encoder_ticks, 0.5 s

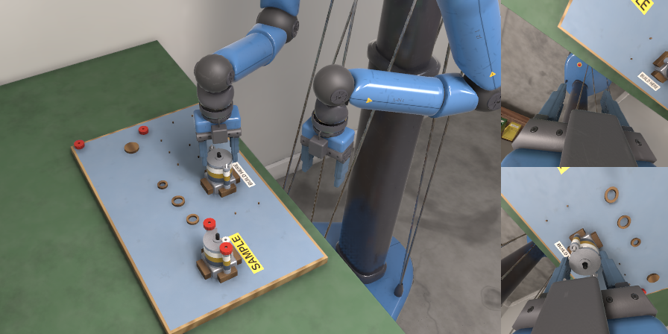R joints -35 2 106 0 -108 -35, 374 -5 110, -1 0 -100, 94 -33 -1, 57. L joints -19 -34 139 0 -105 43, 217 170 138, 0 0 -100, 42 -91 0, 67. Torso joints 832. Base. Camera 779 864 1004, -35 -63 -70, -87 49 0
1646,2068,3249,2051,824,1647,57,1837,1663,3629,2048,851,2543,67,832,0,0,2048

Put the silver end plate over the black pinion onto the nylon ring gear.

1646,2068,3248,2052,825,1647,67,1837,1663,3629,2048,851,2543,67,832,0,0,2048
